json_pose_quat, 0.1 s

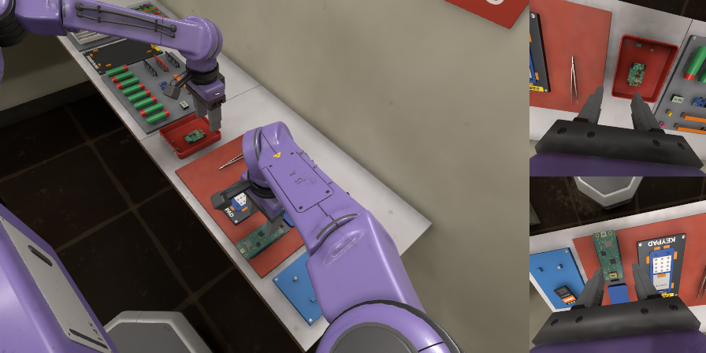R 457 -64 847, 0 0 -100, 9 100 0, 50. L 548 224 865, 0 0 -100, 9 100 0, 50. Base. Camera 215 -264 1406, 46 39 -80, 71 -70 6
{"right": {"position": [0.457, -0.064, 0.847], "rotation": [0.001, 0.043, 0.999, 0.001], "gripper": 0.050}, "left": {"position": [0.548, 0.224, 0.865], "rotation": [0.000, -0.045, -0.999, 0.001], "gripper": 0.050}, "base": [0.000, 0.000, 0.000]}

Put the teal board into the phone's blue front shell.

{"right": {"position": [0.439, -0.076, 0.838], "rotation": [-0.002, 0.043, 0.999, -0.001]}, "left": {"position": [0.548, 0.224, 0.864]}, "base": [0.000, 0.000, 0.001]}
